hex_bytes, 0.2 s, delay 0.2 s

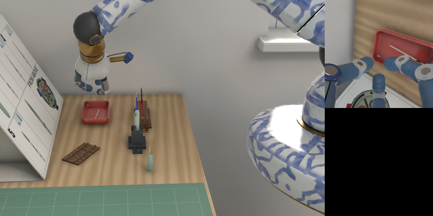R -170 524 1219, -5 82 58, -29 54 -79, 17, tips 0 -17 147, 15 8 147, -14 8 146. Camera 616, 1 43 90, 100 -2 0

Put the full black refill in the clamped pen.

8B270E7596E487384DE15800800800800800800800800800
